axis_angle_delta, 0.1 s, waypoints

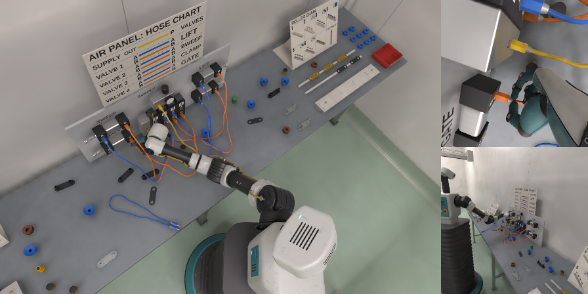R 584 -525 947, 86 20 -46, -39 -32 -87, 0, tips 18 37 106, 22 56 108, 6 44 67, -10 42 59, -22 40 53. Base. Camera 288 86 2301, -8 -43 -90, -99 -4 11

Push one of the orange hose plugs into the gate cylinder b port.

position: 0.0 -0.1 0.0; rotation: -0.54 -0.61 -0.58 0.6; gripper: 1.3; thumb: -0.1 -1.0 0.1; index: -0.6 1.0 -0.1; middle: 0.0 0.0 0.7; ring: 0.0 -0.2 0.8; little: 0.0 -0.2 0.8
base: 0.0 0.0 0.0
